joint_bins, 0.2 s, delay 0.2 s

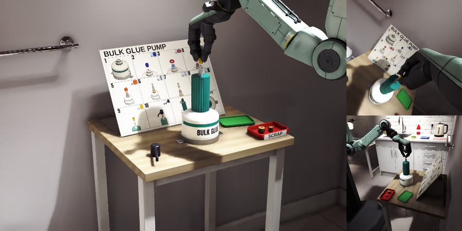R joints -15 0 124 -8 -84 10, 548 111 275, 6 0 -100, 100 4 6, 3, tips 19 44 148, 31 67 150, 8 66 150, -13 52 67. Torso joints 768. Camera -647 963 607, 80 -50 -34, -53 -85 -1

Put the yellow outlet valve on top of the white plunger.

128 126 125 128 133 129 0 128 128 128 128 128 128 128 128 128 128 128 128 128
